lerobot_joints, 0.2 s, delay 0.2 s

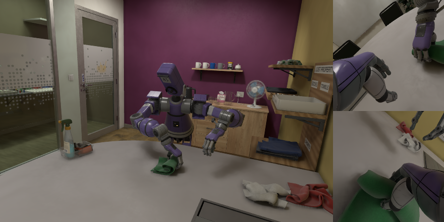R joints 111 11 -76 65 89 -66 -32, 596 74 35, -1 -8 -100, 17 98 -8, 35, tips 15 22 125, 21 72 126, 4 72 125, -13 72 122. L joints 113 61 -64 90 90 -63 -9, 619 272 154, 7 -5 -100, -82 57 -9, 46, tips 15 -16 124, 21 -78 125, 4 -77 126, -13 -78 121. Torso joints 278. Base. Camera 1693 223 617, -96 -18 -22, -19 98 4
{"right_j1.pos": 111.2, "right_j2.pos": 11.0, "right_j3.pos": -75.5, "right_j4.pos": 65.0, "right_j5.pos": 88.5, "right_j6.pos": -66.0, "right_j7.pos": -31.5, "right_grip.pos": 36, "right_thumb_x.pos": 15.3, "right_thumb_y.pos": 22.2, "right_thumb_z.pos": 124.6, "right_index_x.pos": 20.8, "right_index_y.pos": 71.7, "right_index_z.pos": 125.5, "right_middle_x.pos": 3.8, "right_middle_y.pos": 71.8, "right_middle_z.pos": 125.5, "right_ring_x.pos": -12.6, "right_ring_y.pos": 72.1, "right_ring_z.pos": 121.7, "left_j1.pos": 112.9, "left_j2.pos": 60.8, "left_j3.pos": -64.1, "left_j4.pos": 89.6, "left_j5.pos": 89.8, "left_j6.pos": -63.1, "left_j7.pos": -9.3, "left_grip.pos": 48, "left_thumb_x.pos": 14.6, "left_thumb_y.pos": -16.3, "left_thumb_z.pos": 124.4, "left_index_x.pos": 21.3, "left_index_y.pos": -77.6, "left_index_z.pos": 125.1, "left_middle_x.pos": 4.2, "left_middle_y.pos": -77.3, "left_middle_z.pos": 125.6, "left_ring_x.pos": -12.6, "left_ring_y.pos": -78.0, "left_ring_z.pos": 121.2, "t1.pos": 278.4, "forward.pos": 0.0, "left.pos": 0.0, "turn_left.pos": 0.0}

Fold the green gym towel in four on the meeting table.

{"right_j1.pos": 111.2, "right_j2.pos": 10.1, "right_j3.pos": -75.4, "right_j4.pos": 64.1, "right_j5.pos": 88.5, "right_j6.pos": -65.9, "right_j7.pos": -31.6, "right_grip.pos": 46, "right_thumb_x.pos": 15.2, "right_thumb_y.pos": 18.6, "right_thumb_z.pos": 124.6, "right_index_x.pos": 20.9, "right_index_y.pos": 75.0, "right_index_z.pos": 125.5, "right_middle_x.pos": 3.7, "right_middle_y.pos": 75.1, "right_middle_z.pos": 125.5, "right_ring_x.pos": -12.7, "right_ring_y.pos": 75.9, "right_ring_z.pos": 121.7, "left_j1.pos": 112.9, "left_j2.pos": 60.8, "left_j3.pos": -64.1, "left_j4.pos": 89.6, "left_j5.pos": 89.8, "left_j6.pos": -63.1, "left_j7.pos": -9.2, "left_grip.pos": 48, "left_thumb_x.pos": 14.8, "left_thumb_y.pos": -16.7, "left_thumb_z.pos": 124.4, "left_index_x.pos": 21.2, "left_index_y.pos": -77.0, "left_index_z.pos": 125.1, "left_middle_x.pos": 4.2, "left_middle_y.pos": -76.8, "left_middle_z.pos": 125.6, "left_ring_x.pos": -12.6, "left_ring_y.pos": -77.4, "left_ring_z.pos": 121.2, "t1.pos": 278.4, "forward.pos": 0.0, "left.pos": 0.0, "turn_left.pos": 0.0}
